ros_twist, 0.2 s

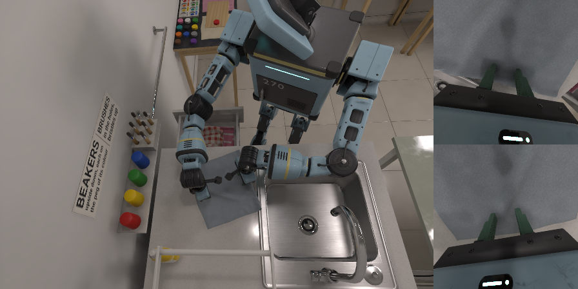R 602 -134 931, -8 8 -99, 67 74 1, 40. L 477 -19 931, 11 -10 -99, -66 -75 0, 40. Base. Camera 782 149 1975, -34 -30 -89, -48 87 -11

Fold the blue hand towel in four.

right_twist: {linear: {x: -0.001, y: -0.003, z: -0.018}, angular: {x: 0.00, y: 0.00, z: 0.00}}
right_gripper: {position: 0.040}
left_twist: {linear: {x: -0.001, y: 0.000, z: -0.017}, angular: {x: 0.00, y: 0.00, z: 0.00}}
left_gripper: {position: 0.040}
cmd_vel: {linear: {x: 0.000, y: 0.000}, angular: {z: 0.00}}
